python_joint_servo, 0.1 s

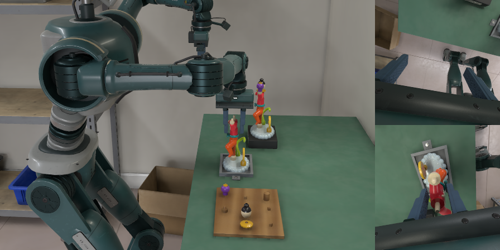R joints 91 4 -98 83 -88 83 -11, 438 54 126, 0 -1 -100, -100 1 0, 36. L joints -7 109 17 126 -69 86 -140, 325 343 252, 0 0 -100, 0 -100 0, 110. Torso joints 373. Base. Camera 413 -1366 702, -8 93 -37, 100 8 -1
right.servo_j([1.593, 0.072, -1.708, 1.453, -1.535, 1.450, -0.185])
right.gripper.move(0.036)
left.servo_j([-0.125, 1.901, 0.301, 2.204, -1.208, 1.509, -2.449])
left.gripper.move(0.110)
torso.move(0.373)
base.move(0.000, 0.000, 0.000)

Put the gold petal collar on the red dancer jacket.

right.servo_j([1.614, 0.075, -1.692, 1.458, -1.517, 1.469, -0.185])
left.servo_j([-0.124, 1.899, 0.300, 2.206, -1.209, 1.509, -2.449])
